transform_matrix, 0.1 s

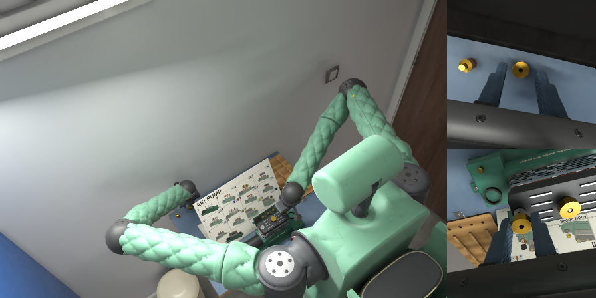R 442 -66 165, 21 0 -98, 0 100 0, 25. L 809 259 51, 27 0 -96, 0 -100 0, 38. Base. Camera -205 496 1636, 58 -28 -76, -53 -84 -10
right matrix: -0.977 0.004 0.214 0.442 0.004 1.000 -0.001 -0.066 -0.214 -0.001 -0.977 0.165; gripper: 0.025
left matrix: 0.962 -0.004 0.273 0.809 -0.003 -1.000 -0.003 0.259 0.273 0.002 -0.962 0.051; gripper: 0.038
base: 0.000 0.000 0.000

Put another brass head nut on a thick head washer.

right matrix: -0.977 0.004 0.214 0.442 0.004 1.000 0.000 -0.066 -0.214 0.001 -0.977 0.159; gripper: 0.020
left matrix: 0.962 -0.004 0.273 0.808 -0.003 -1.000 -0.003 0.259 0.273 0.002 -0.962 0.052
